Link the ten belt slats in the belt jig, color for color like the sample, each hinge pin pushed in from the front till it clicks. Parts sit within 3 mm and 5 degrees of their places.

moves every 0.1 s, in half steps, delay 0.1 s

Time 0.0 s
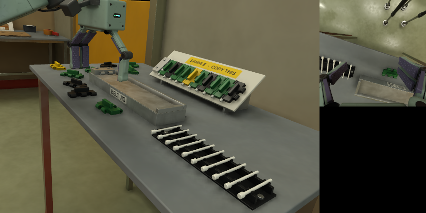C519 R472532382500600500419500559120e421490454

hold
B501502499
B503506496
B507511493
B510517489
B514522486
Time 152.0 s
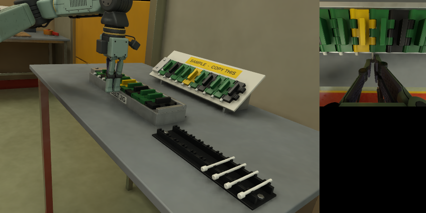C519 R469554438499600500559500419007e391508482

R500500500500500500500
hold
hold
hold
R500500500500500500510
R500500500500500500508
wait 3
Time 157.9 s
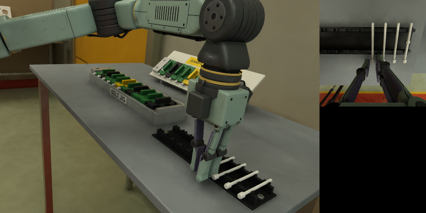C519 R526559347500600500559500419016e470502418

hold
hold
hold
hold
hold
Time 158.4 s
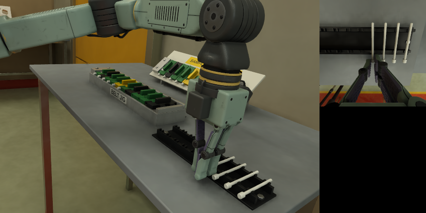C519 R526559347500600500559500419008e470502418

R497490500
R494476500
R477466502
R449464506
R428470522
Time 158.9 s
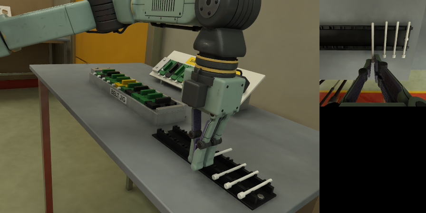C519 R520553347500600500559500419007e468498421

R420484545
R423496567e457490584
R428502581e457518595
R433504587e457534593
R437504586e449524586
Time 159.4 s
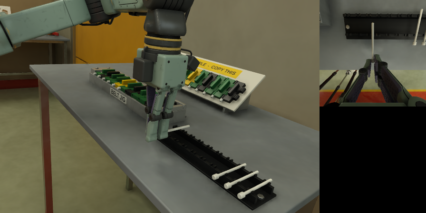C519 R500551365501600500559499419007e456498444

R437504586e438510580
R436504587e429512580
R436506590
R437506586
R437504586e404500564
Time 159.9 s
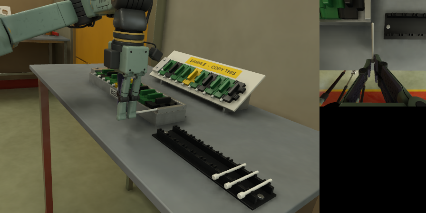C519 R482552389501600500559499419007e435501466

R436504587e398504560
R436504587
R436506587
R442504582
R452502567
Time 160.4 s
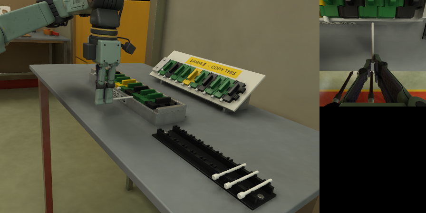C519 R465553412501600500559499419007e406506480

R467502551
R480504534
R490502519
hold
R501500501
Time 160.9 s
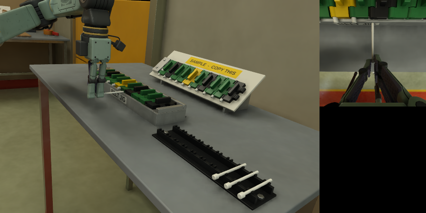C519 R460554420500600500559500419007e396508482

hold
hold
R504500504
R509500508
R514500509
R518500514e500488497
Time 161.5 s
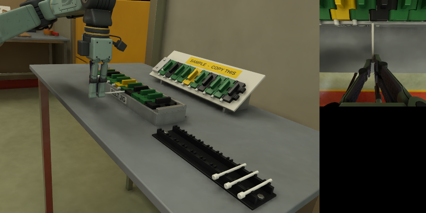C519 R461554421500600500559500419007e397509482

R527500521e496470493
R538500528
R542500532
R541500531
R533500524
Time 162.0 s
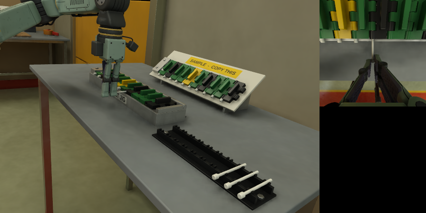C519 R469554427499600500559500419007e398505481

R527500518
R516500512
hold
hold
hold
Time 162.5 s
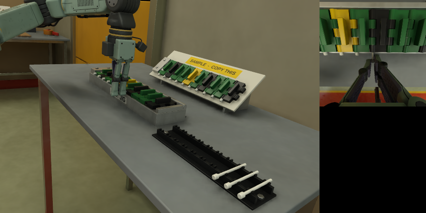C519 R474554431499600500559500419007e400506481

R500500500500500500500
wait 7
R500500500500500500510
R500500500500500500508
hold
hold
R497500497
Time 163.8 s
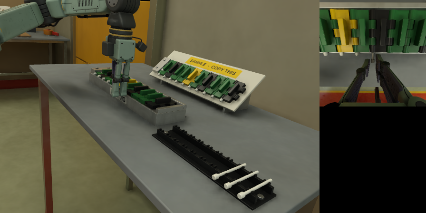C519 R474554431499600500559500419016e400506481

R488500489501500499500
R478498485
R475498484
R479500489
R482500500
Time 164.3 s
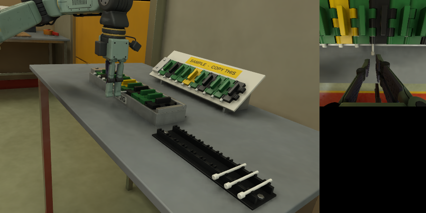C519 R469554427500600500559500419016e398505481

R485500513
R498500515
R512500513
R520500514
R523500517
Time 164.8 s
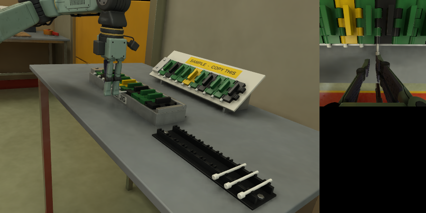C519 R469554430499600500559500419015e396505481

R526500520
R522502518
R514502512
hold
hold
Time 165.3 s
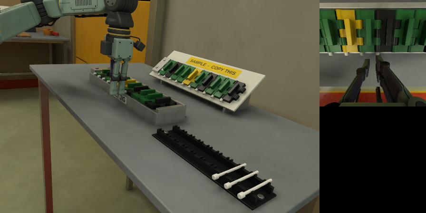C519 R472554433499600500558500419016e398506481

R496498496
R487496482
R494496457
R513496440
R537498424
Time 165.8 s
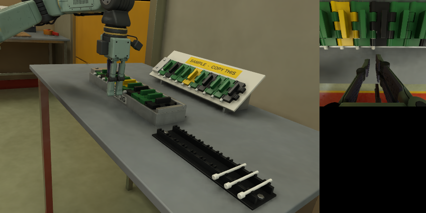C519 R472553425500600500559500419016e402503480

R553498418e594484473
R560498414e601486463
R560498414e596486457
R559498413
R560496411
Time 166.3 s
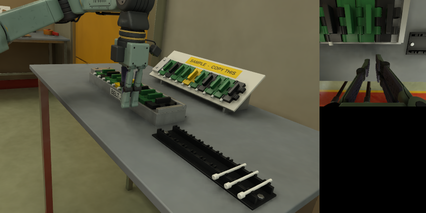C519 R488552401499600501559501419016e429498468

R558498415
R560498414
R560498414
R558498415
R558498415
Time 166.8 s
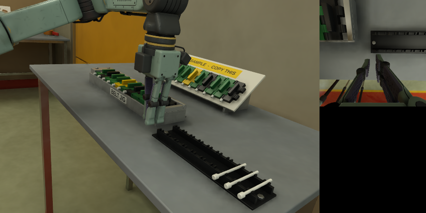C519 R503552380499600501559501419016e447496454

R560498414e562506420
R561498416e558512418
R561498416
R560498414
R557500417
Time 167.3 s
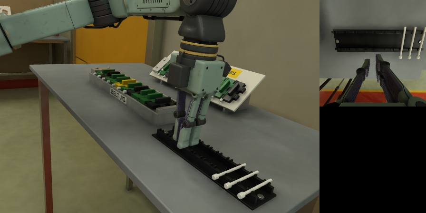C519 R521551354499600501559501419016e466498425

R552504429
R541510444
R524516470
R509518489
R504514499
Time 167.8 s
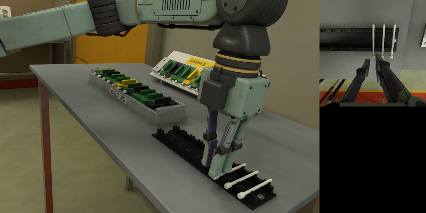C519 R529554341499600501559501419016e472501410

R501506501499498499500
hold
hold
R500510500
R500520500500502500500
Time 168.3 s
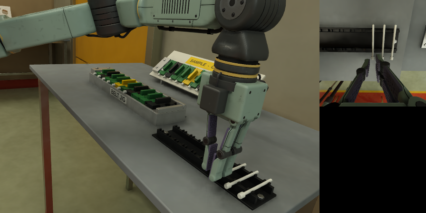C519 R530555341500600500560500420016e472502410

R501522501
R501518501
hold
hold
R500500500500500500484
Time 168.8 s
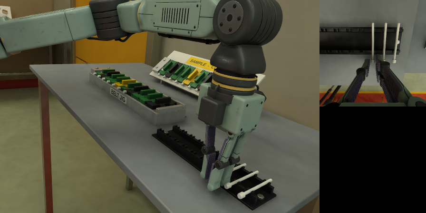C519 R530559342500600500559500419016e472503411

hold
hold
hold
hold
hold
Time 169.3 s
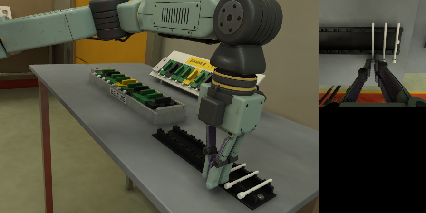C519 R530559342500600500559500419008e472503411

R499496499
R496484498
R490470498
R466464504
R440466511
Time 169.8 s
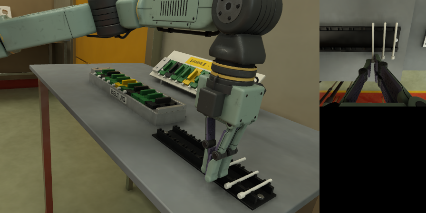C519 R528555341500600500559500419007e472502411

R426478531
R421488552
R427498571
R432502583
R436506584e451504589
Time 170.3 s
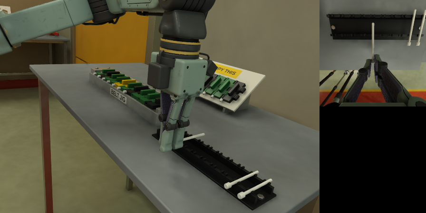C519 R506551356501600500559499419007e460494435

R437506586e453526591
R439506584e451536587
R439504584e443526580
R437504586e432514577
R437504586e424512574
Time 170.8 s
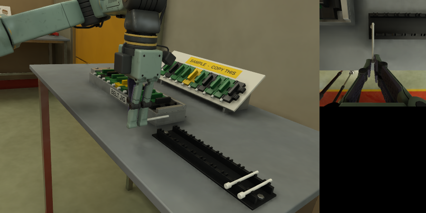C519 R489552379501600500559499419007e444500458

R436506587e414508569
R436506587e404502564
R439504584
R440504580
R449504569
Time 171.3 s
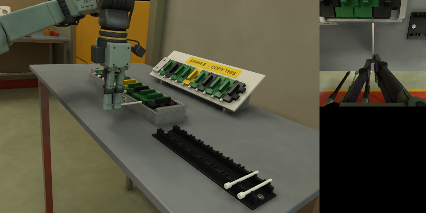C519 R474553401501600500559499419007e424502472

R462504556
R475502541
R487502525
R495502512
hold
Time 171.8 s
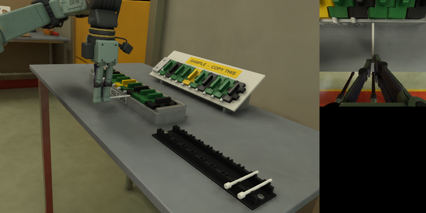C519 R466554412500600500559500419007e407506479

R501500501500498500500
hold
hold
R504500502
R508500506
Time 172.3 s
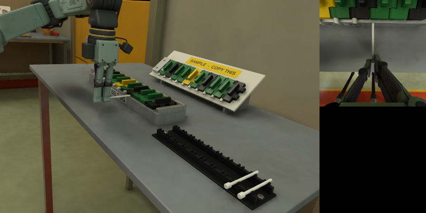C519 R466554413500600500560500420007e407506480

R512500511
R518500514
R529500520
R537500526
R541500531
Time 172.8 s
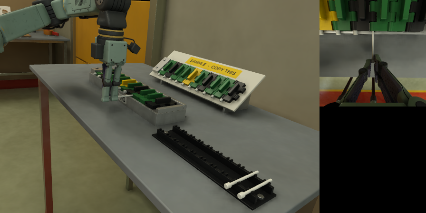C519 R473554417500600500560500420007e408507479

R542500532e513510499
R534500526e511506498
R527500521e507504499
R516500512
hold
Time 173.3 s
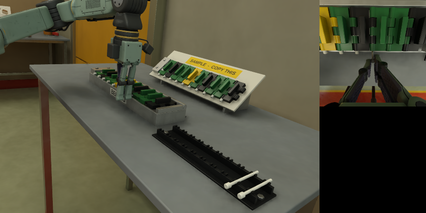C519 R480554423499600499559500419007e411508479

hold
hold
R500500500500500500500
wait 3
R500500500500500500510
R500500500500500500508
hold
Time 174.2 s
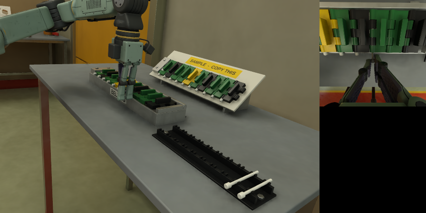C519 R480554423499600499559500419013e411508479

hold
R495500497
R485500489501498499500
R477498483
R475498484
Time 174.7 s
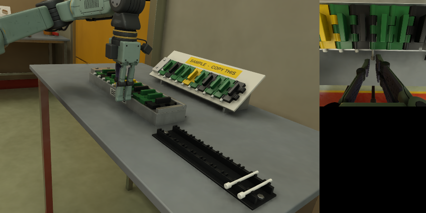C519 R477554421500600500560500420016e410507479

R479500492
R483500505
R488500514
R499500514
R514500512
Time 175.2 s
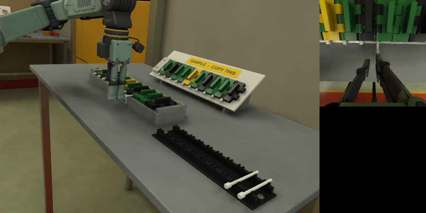C519 R473554422500600500560500420016e406508480

R522502515
R524500518
R524500518
R522502515
R515500511
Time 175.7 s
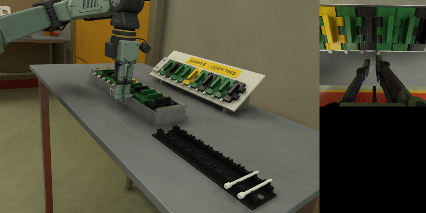C519 R478554425499600499560500420015e408508480

R508500506
hold
hold
R496498496
R488496484
R495496461
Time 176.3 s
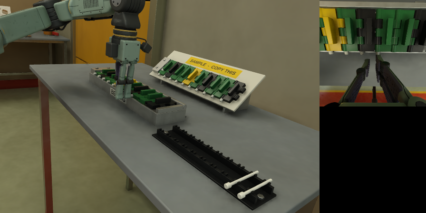C519 R477553424499600500560500420016e408508480

R513496443
R534498427e572488473
R550498421e587486462
R557498417e590484454
R557498417e588486448
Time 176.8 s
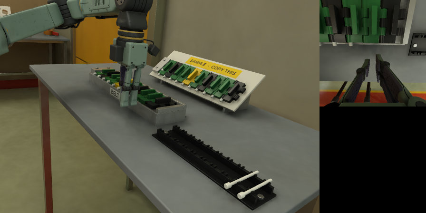C519 R487552404499600500560501420016e428503471

R557498417e584490444
R558498415
R560498414
R558498415
R558498415
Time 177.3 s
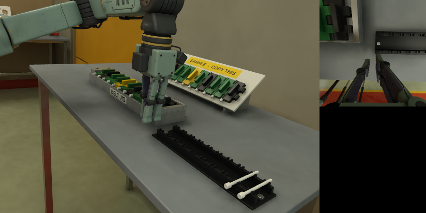C519 R501552383499600500560501420016e446501457

R558498415500502497500
R558498418
R558498415
R558498415
R560498417
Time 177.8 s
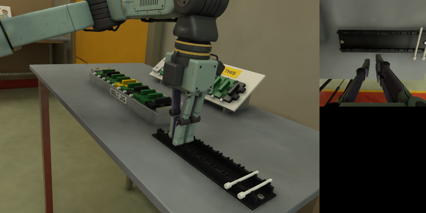C519 R519551358499600501559501419016e465500429

R560498417
R557500422
R549504432
R538510447
R521516470
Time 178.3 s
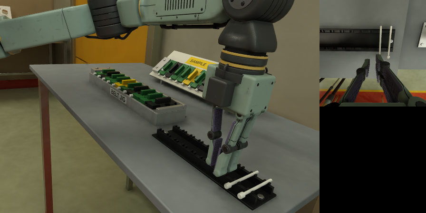C519 R532552338499600501559501419016e473503404

R511520488
hold
hold
hold
R500512500
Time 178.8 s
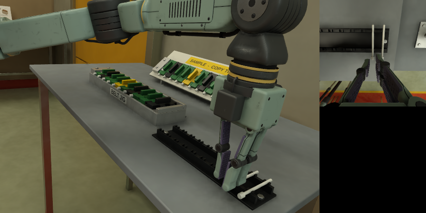C519 R534554336500600500559500419016e473504402

R500522500
R501522501
R501516501
R500510500
hold
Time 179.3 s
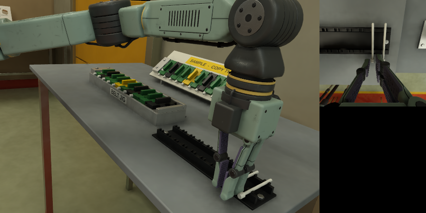C519 R534559336500600500559500419016e474506403

hold
R500500500500500500484
hold
hold
hold
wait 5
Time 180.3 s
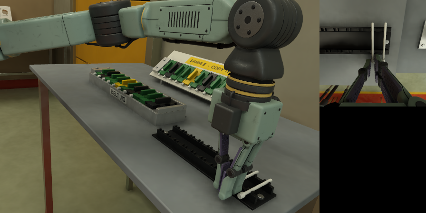C519 R534559336500600500559500419008e474506403

hold
R500496500
R497484500
R490470498
R467466502
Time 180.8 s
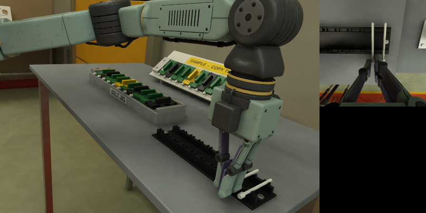C519 R533557336500600500559500419007e473504403

R441468510e488482546
R426476529
R424486550
R427498568
R432504580
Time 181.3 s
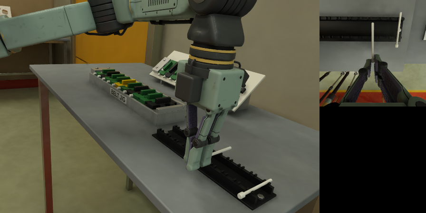C519 R518550342501600500559499419007e469500417

R437504583
R439504584
R440504583e450506585
R440504583
R439506584
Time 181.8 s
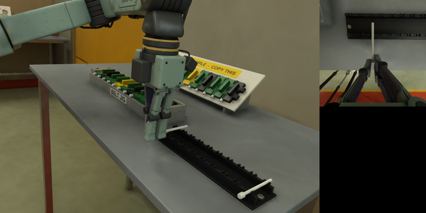C519 R499552366501600500559499419007e454499448

R437504583
R439504584
R439506584e424518571
R440506583
R440504580
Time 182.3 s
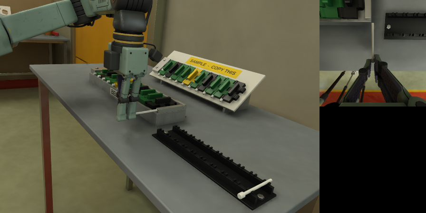C519 R484553386501600500559499419007e438501464

R451502568
R462502556
R475502538
R486504526
R495502512
